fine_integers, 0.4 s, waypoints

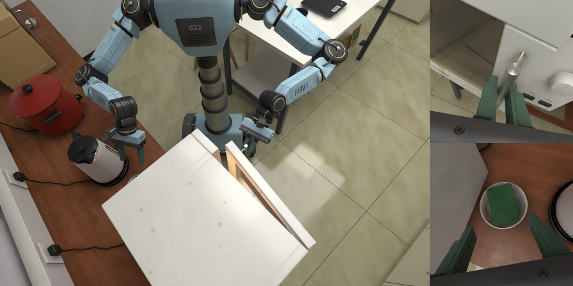R 563 -233 197, 52 -11 -85, -22 -98 0, 70. L 533 183 185, 71 -44 -55, -53 -85 0, 12. Camera 880 179 969, -44 -12 -89, -6 99 -11
56305,-23332,19742,29444,-3331,8542,6970,53287,18319,18456,24572,-7100,13196,1168

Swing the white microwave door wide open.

56278,-23365,19765,29435,-3335,8546,6970,49972,25862,18456,24685,-6568,13563,15
